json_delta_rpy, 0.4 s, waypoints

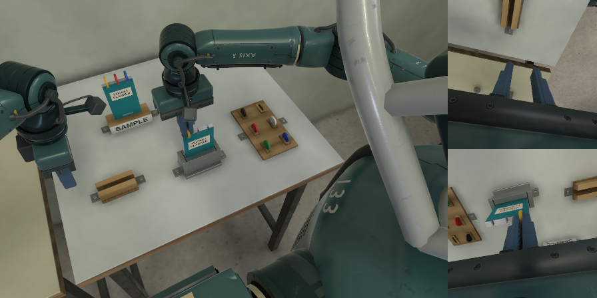R 483 77 954, -1 1 -100, 1 100 1, 4. L 458 327 984, 1 11 -99, -100 1 0, 30. Base. Camera 53 215 1492, 52 -28 -81, -46 -89 2

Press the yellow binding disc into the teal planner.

{"right": {"position": {"x": 0.0, "y": 0.0, "z": 6.0}, "rotation": {"roll": 0.2, "pitch": -0.7, "yaw": -0.5}, "grip": 0.00}, "left": {"position": {"x": -0.4, "y": -0.2, "z": 0.0}, "rotation": {"roll": 0.5, "pitch": 0.0, "yaw": -0.1}}, "base": {"forward": 0.5, "left": 0.2, "turn_left": 0.0}}
